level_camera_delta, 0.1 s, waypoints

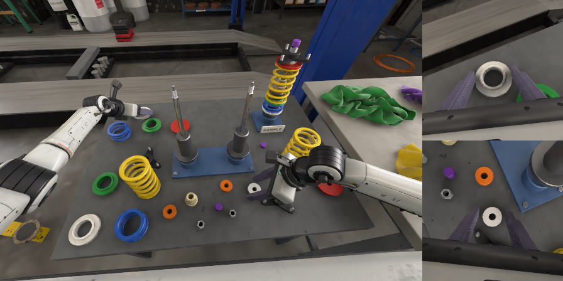R 145 544 223, -35 92 18, 45 0 90, 61. L -328 543 599, 14 71 69, 98 0 -20, 80. Base. Head -3 52. Camera 1282, 0 79 61, 100 0 0

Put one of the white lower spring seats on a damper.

R520450490500499500500 L510430480501500500492 B500500500 E498499
